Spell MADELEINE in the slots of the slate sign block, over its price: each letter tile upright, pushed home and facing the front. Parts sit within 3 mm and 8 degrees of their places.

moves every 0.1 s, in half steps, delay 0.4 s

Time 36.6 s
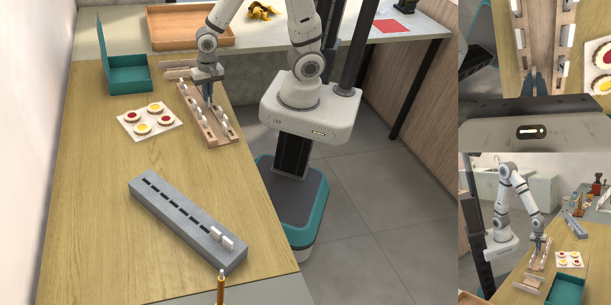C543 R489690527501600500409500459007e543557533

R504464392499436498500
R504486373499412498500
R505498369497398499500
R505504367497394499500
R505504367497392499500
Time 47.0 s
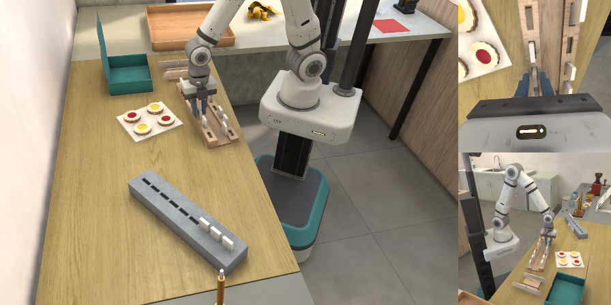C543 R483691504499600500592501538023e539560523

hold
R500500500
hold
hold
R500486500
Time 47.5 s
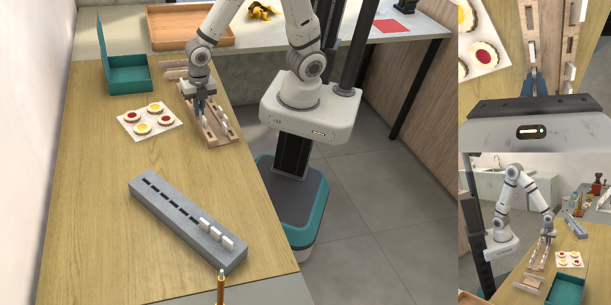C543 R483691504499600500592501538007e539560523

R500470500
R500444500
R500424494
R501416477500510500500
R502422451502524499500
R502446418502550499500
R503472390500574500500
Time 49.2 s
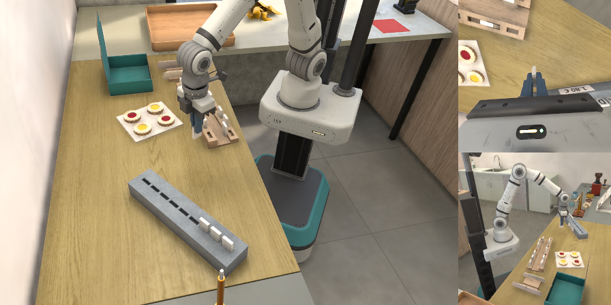C543 R485669451500600501560501420007e543562507

R505502369499598503500
R503504374498590501500
R503506388498570501500
R502508407498548501500
R503510428498524501500
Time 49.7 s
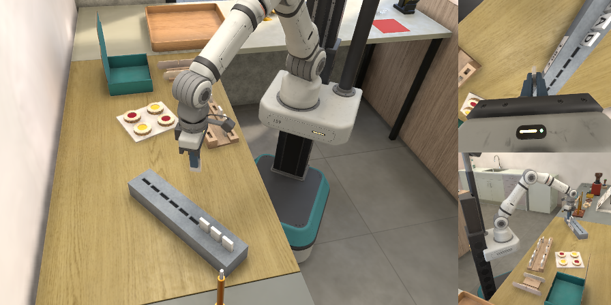C543 R486669416500600501474501404007e538573487

R501512449500510500500
R500514473
R499514490
R499510498498500501500
R500506500
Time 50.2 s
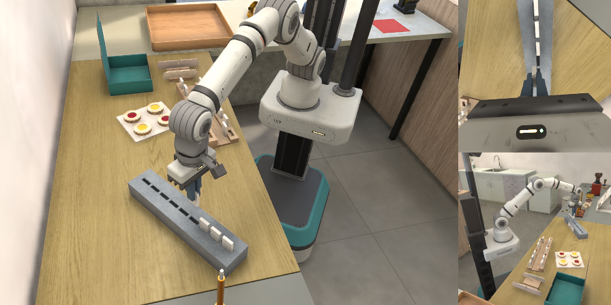C543 R487671392500600500434500425007e534589470

R500502500
hold
hold
R501508502
R501518502
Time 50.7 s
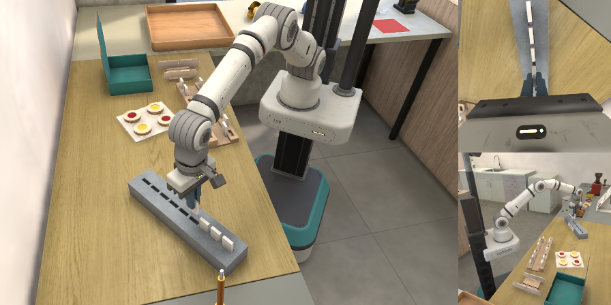C543 R487674389500600500433500426007e533593467

R499530503
R498532501500502500500
R500532500
R500528500
R500524500
R500520500
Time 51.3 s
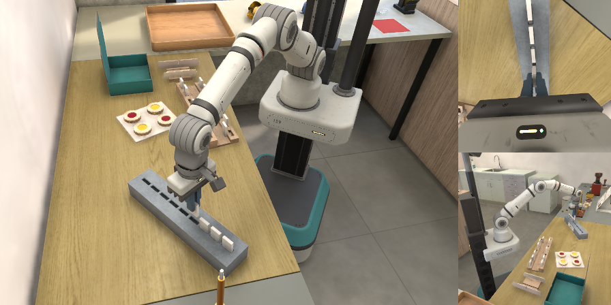C543 R487678389500600500433500426007e533594466

R501516502
R500516500
R500518500
R500520500
R500522500
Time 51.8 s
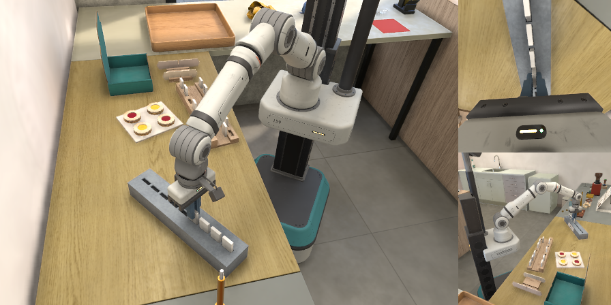C543 R487684389500600500432500426007e532596465

R500522500
R500524500
R500528500
hold
hold
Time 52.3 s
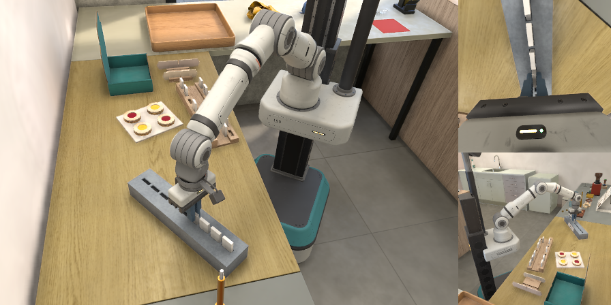C543 R487687389500600499432499426007e532597465

R500516500
R500506500
R500502500
R500498500
hold
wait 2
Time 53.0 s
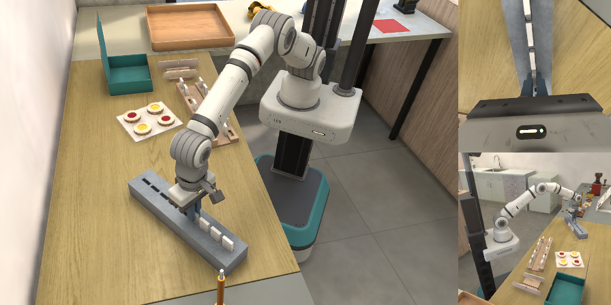C543 R487687389500600499432499426007e532597465

R500496500
hold
hold
R500496500500500500516
hold
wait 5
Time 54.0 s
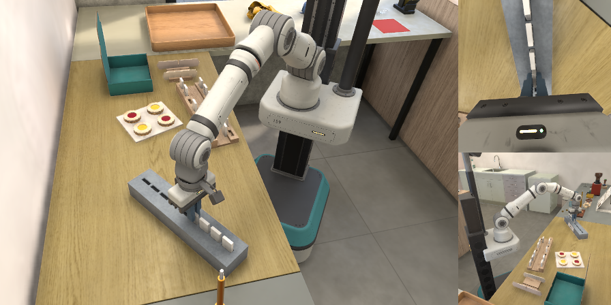C543 R487687389500600500432500426010e532597465

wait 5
R501486502
R501470502
R499450511
R496440526
R492448561500502500500
R489466593500504500500
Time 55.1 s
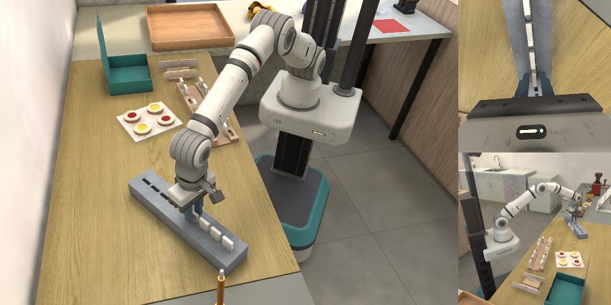C543 R487686389500600500432500426023e532596465

R487486619500508500500
R484496631500510500500
R483502635502512499500
R483504635502512499500
R483504635502512499500
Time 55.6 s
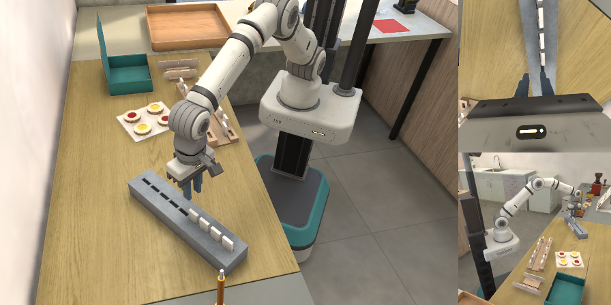C543 R485674401500600499431500427023e534585474

R483502635500514500500
R483502635500514500500
R483502635502512499500
R483502635502512499500
R483502633502512499500
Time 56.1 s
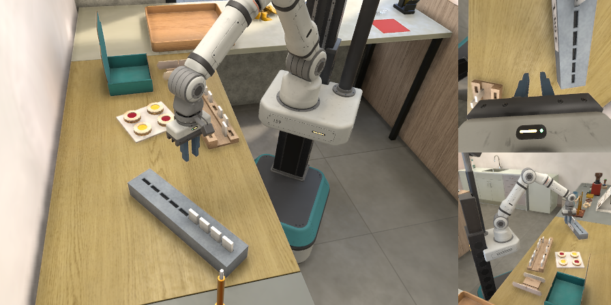C543 R481674435500600499424500434023e536570495

R483504633502514499500
R481504634502514499500
R481502636503512501500
R481502636501512502500
R483502633500512500500
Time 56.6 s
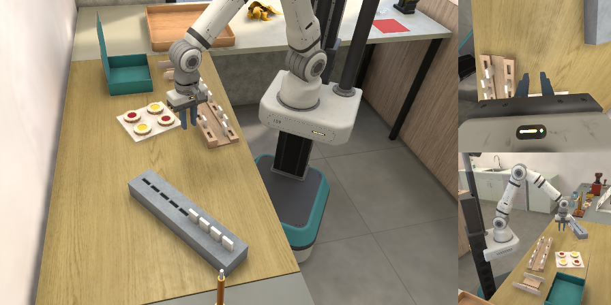C543 R477675470500600499417500444023e540562512

R483504633502512499500
R482502631502512499500
R482504625502510499500
R483508612502508499500
R485516595
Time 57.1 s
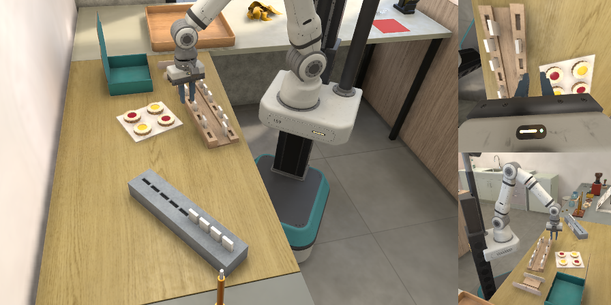C543 R473676504500600499411499454023e542558526

R489524566
R492530542
R494528521
R498520507
R498512501
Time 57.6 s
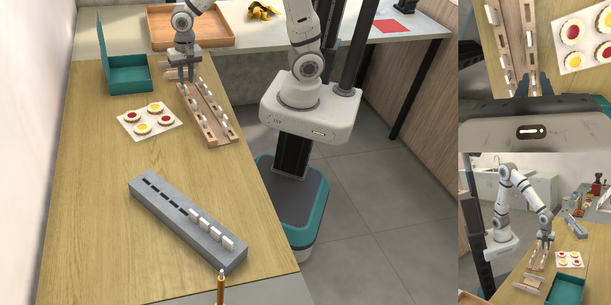C543 R469678535500600499408500461023e540559536

R500506500
hold
R500500500
hold
hold
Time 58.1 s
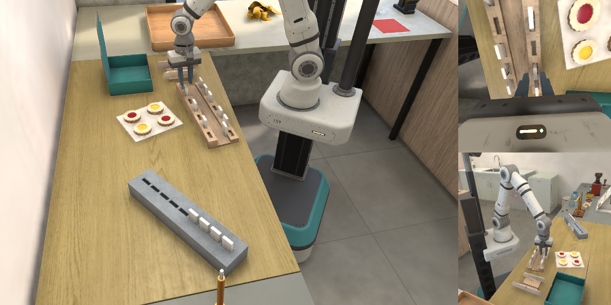C543 R468684540500600500408500461023e535561538

R497510499501502502500
R496520499
R496528499
R498530501
R500524500
R500514500
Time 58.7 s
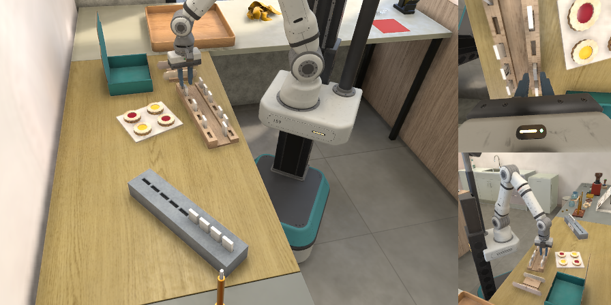C543 R468685540500600500408500461023e535561538

R500506500
hold
hold
R500498500498500501477
hold
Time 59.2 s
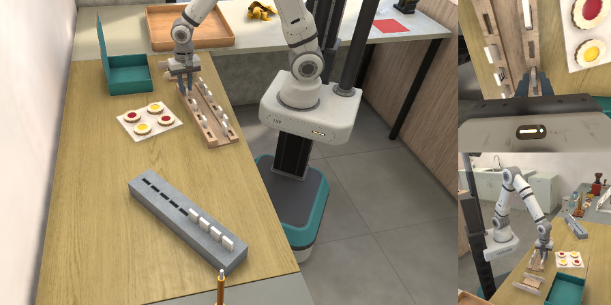C543 R468691540500600500408500461023e530563538

hold
hold
hold
R500500500
hold
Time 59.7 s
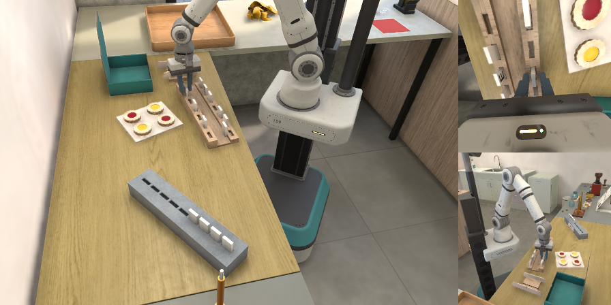C543 R467691540499600499408499461023e530563538

hold
R500486500
R500468500
R499440498
R502420493500498500500
R504412472500490500500
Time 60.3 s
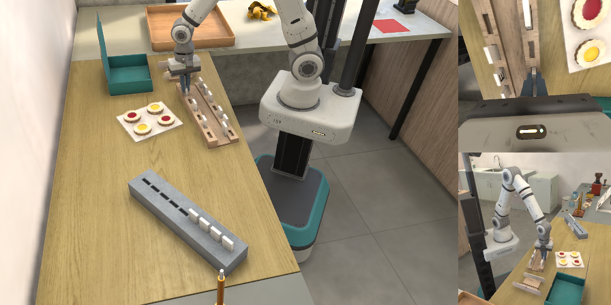C543 R468691540499600499408499461007e530563538

R506422444500474500500
R507450408501448497500
R510476384499422498500
R510494371499406498500
R511500369498398501500
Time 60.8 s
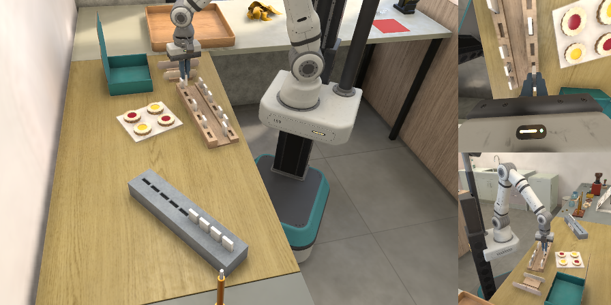C543 R468673537499600500410499457007e541558537

R511502369498394501500
R511502369497392499500
R511502369499392498500
R511504369497394499500
R511504369497394499500
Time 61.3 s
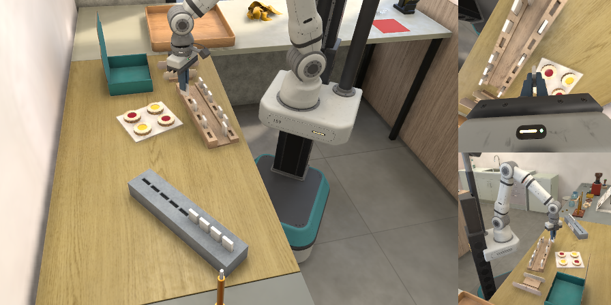C543 R470669506499600500463500407007e545557528

R510502369497394499500
R509502367498394501500
R511502369498394501500
R511502369498394501500
R510504369499394498500
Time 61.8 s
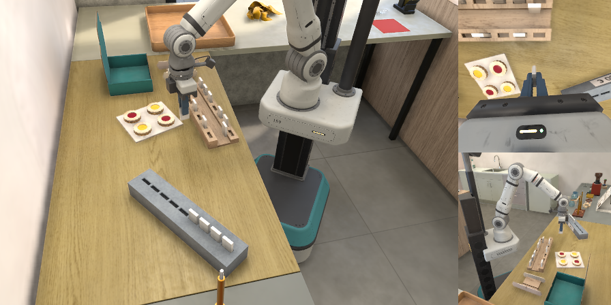C543 R473669473500600500554500416007e541560516

R510504369499394498500
R511502369497394499500
R512500371498398501500
R511502373498406501500
R510504384498426501500
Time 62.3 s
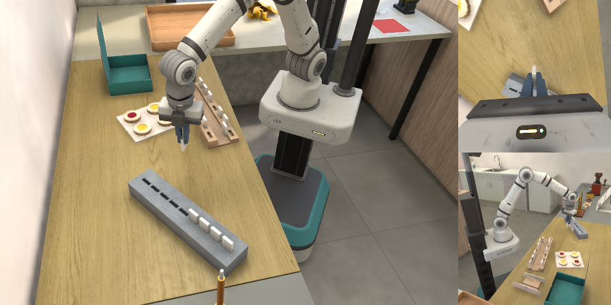C543 R476669439500600501600500495007e536568499

R508506399497450499500
R507508420497474499500
R504512440498488501500
R502514466
R502514487500500500500
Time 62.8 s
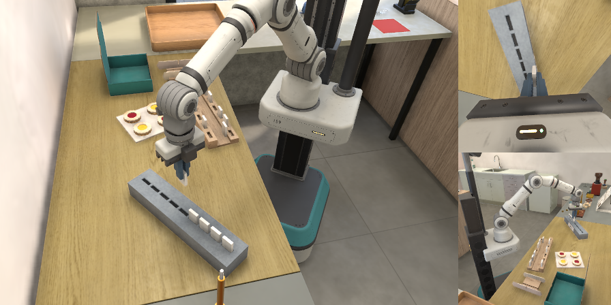C543 R479670407500600500573500568007e532582479

R499510498
R500506500
hold
hold
hold
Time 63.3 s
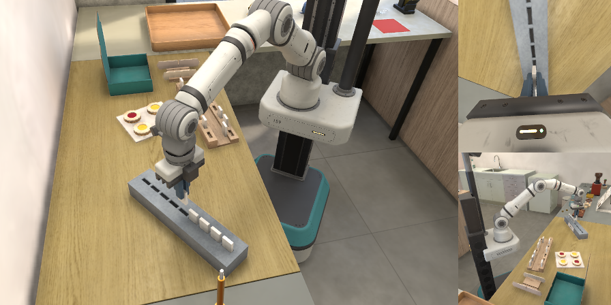C543 R480673396500600500567500574007e530591471

R500508500
R500518500
R500530500
R500534500
R501532502
R501526502
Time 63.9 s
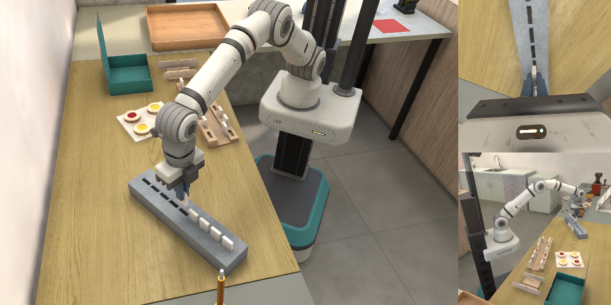C543 R480675396500600500568500574007e530592470

R500522500
R500520500
R500516500
R500514500
R500520500
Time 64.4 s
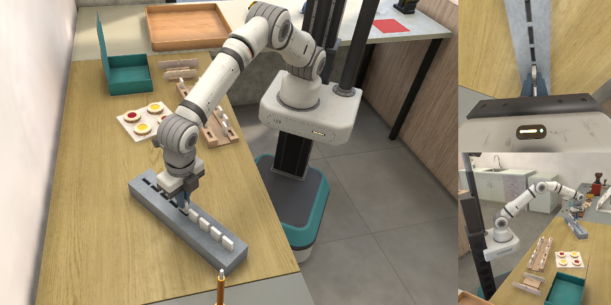C543 R480683396500600500568500574007e529594469

R500524500
R500524500
R500524500
R500524500
R500526500
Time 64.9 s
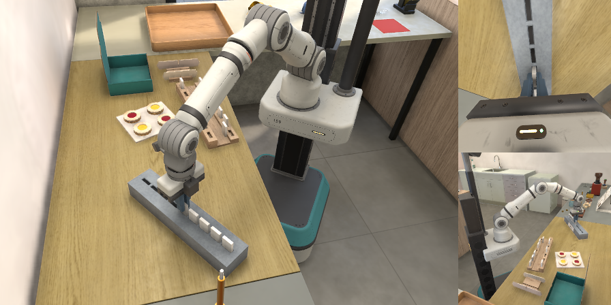C543 R480686396500600500568500574007e529595468

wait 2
R500516500
R500506500
R500500500
R500498500
R500496500
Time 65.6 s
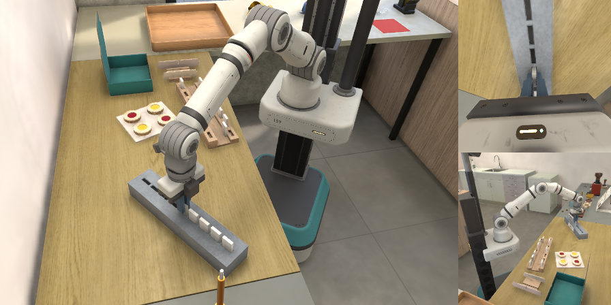C543 R480687396499600500568501574007e529595468

hold
hold
R500496500500500500516
hold
hold
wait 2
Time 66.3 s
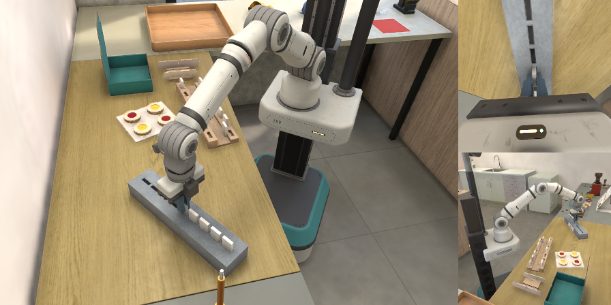C543 R480687396500600500568500574007e529595468

hold
hold
hold
R501486502
R501470502
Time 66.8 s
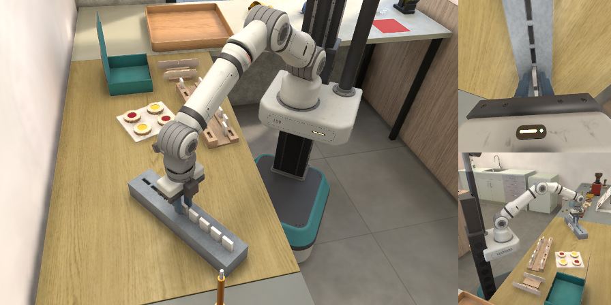C543 R480686396500600500568500574023e529595468

R502450512
R500442527
R503450562500502500500
R503468596500504500500
R504486620500508500500
R505496630500510500500
R507504636500512500500
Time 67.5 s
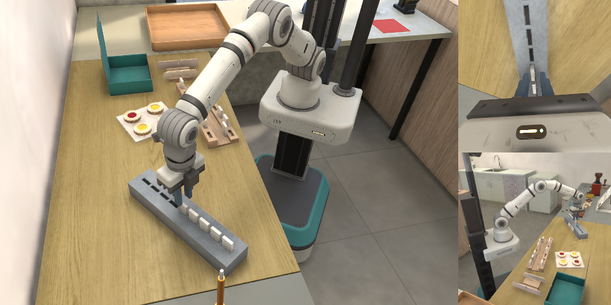C543 R480678398500600500568500574023e530590471

R505504637500512500500
R505502637502512499500
R506502634502514499500
R506502634502514499500
R505502637500512500500
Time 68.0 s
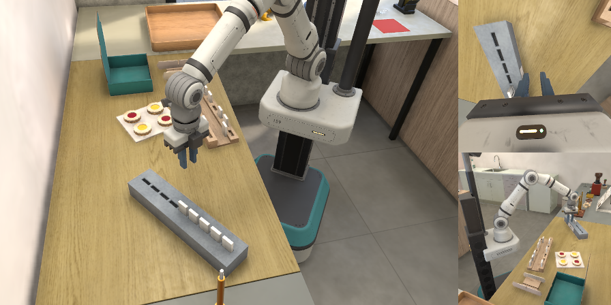C543 R481674427500600499573501569023e535572491

R505504637502512499500
R505504637502514499500
R504502635502514499500
R504502635502512499500
R504502635503512501500
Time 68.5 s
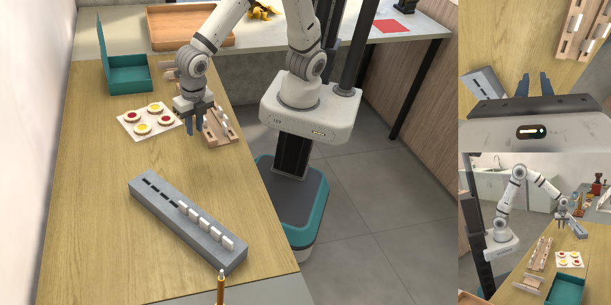C543 R482675463500600499580501560023e542561510

R504504635503512501500
R502502635500512500500
R502502635500512500500
R501502632502512499500
R504504627502510499500
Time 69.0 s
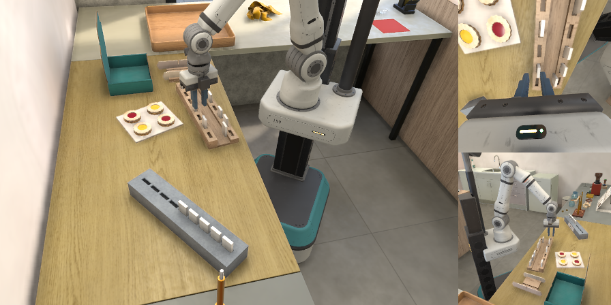C543 R484676498500600499587500550023e549556525

R502510613502508499500
R501516596
R500524567
R499530542503500501500
R498528521
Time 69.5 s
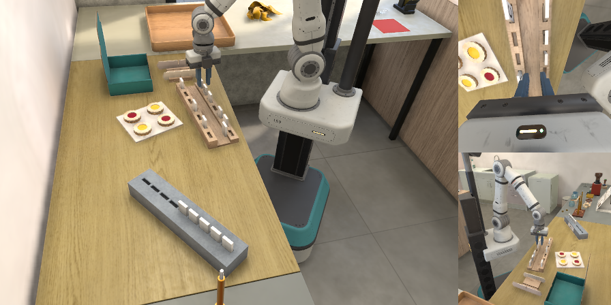C543 R486676532500600499591501541023e554554535

R497520509
R499512503
hold
R500502500
hold
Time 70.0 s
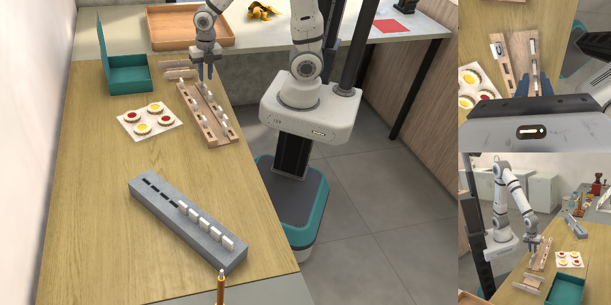C543 R486683548499600500592501539023e549556539

hold
R499514498
R499528498
R497542499499500498500
R498544501
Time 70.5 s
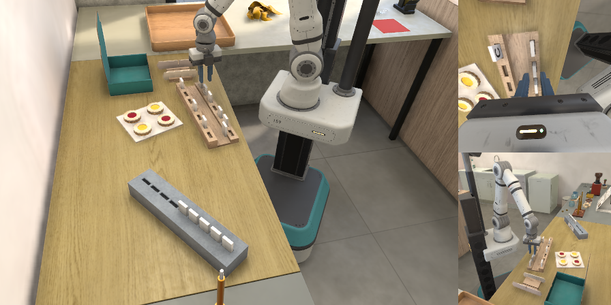C543 R486684548499600500592501539023e548556540

R500536500
R500522500
hold
hold
hold
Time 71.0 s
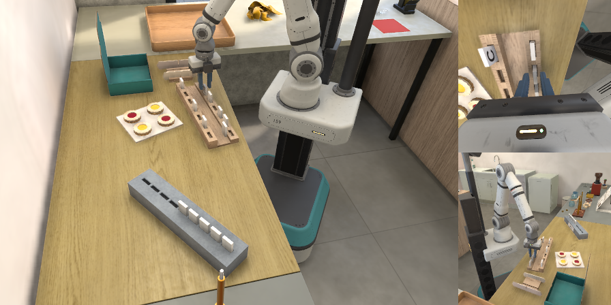C543 R486693548500600500592500539023e541558541

R500500500500502500477
hold
hold
hold
hold
hold
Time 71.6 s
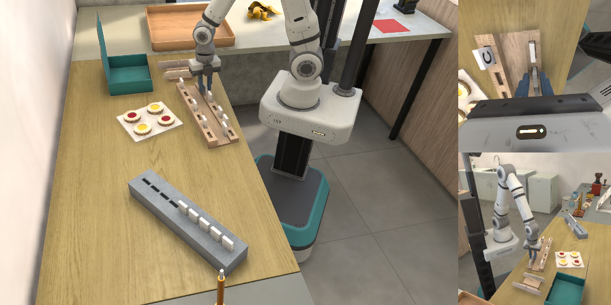C543 R486695548500600500592500538018e538559541

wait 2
R500486500
R500468500
R500440500
R501420497
R499406484500504500500
R497408463500510500500
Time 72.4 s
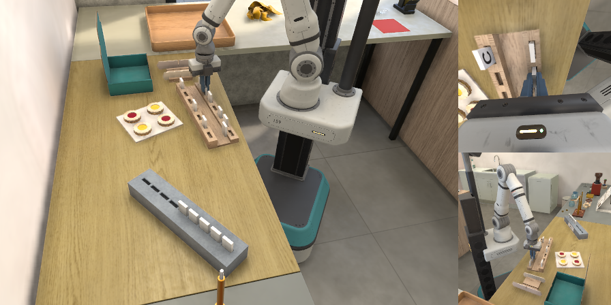C543 R486694548500600500592500538007e539559541

R493432429502528499500
R491460398501546497500
R489484376500564500500
R487498366498576501500
R488504361498582501500
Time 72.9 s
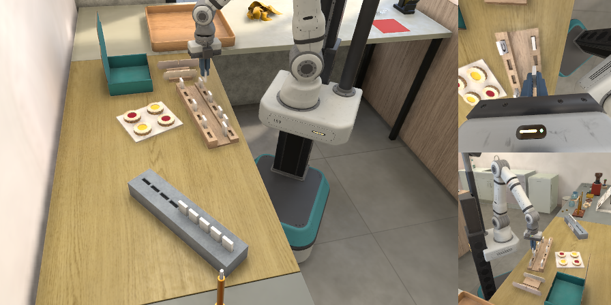C543 R485674544500600500594500535007e556554538

R488504361500584500500
R488502361500584500500
R486502362498586501500
R486504360498586501500
R486504360498584501500
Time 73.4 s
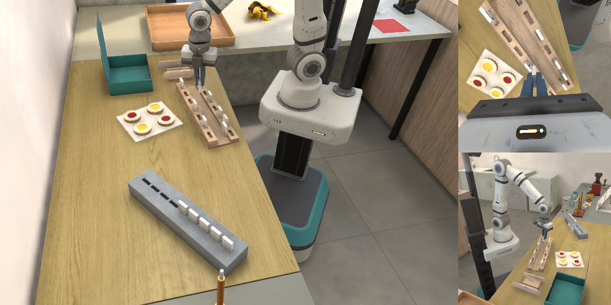C543 R483669514500600501598500480007e555554531

R488504359500584500500
R486504362500586500500
R486504362498586501500
R486504360499584503500
R488504359499584503500
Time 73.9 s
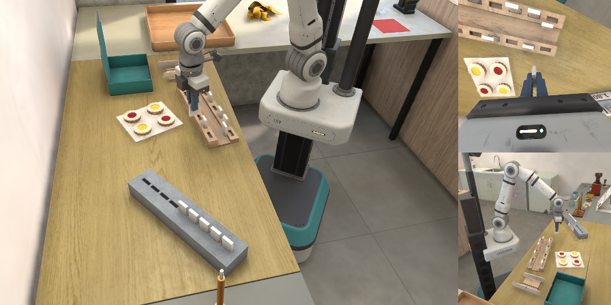C543 R479669478500600501558500418007e545558518

R486504360500584500500
R487504364498580501500
R486506368498574501500
R488506380498556501500
R489508397498536501500
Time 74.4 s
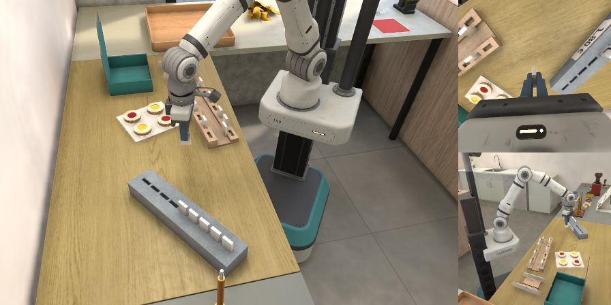C543 R476669442500600501486501401007e536568499

R492510421498520501500
R495514443
R494516468
R498516486500500500500
R499510496
